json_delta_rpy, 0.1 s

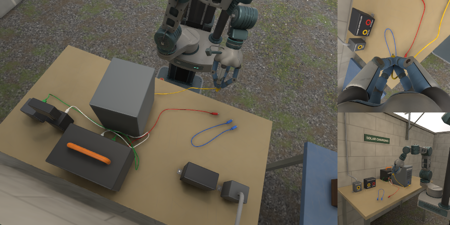R 425 200 263, 46 5 -89, -85 32 -42, 2, tips 0 -8 160, 10 0 161, 0 13 156, -14 0 156. Base. Camera 937 54 922, -43 -4 -90, -27 96 9

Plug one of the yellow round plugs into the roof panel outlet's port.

{"arm": {"position": {"x": 4.1, "y": 24.3, "z": 4.0}, "rotation": {"roll": 0.8, "pitch": -1.1, "yaw": 0.6}, "grip": 0.00}}
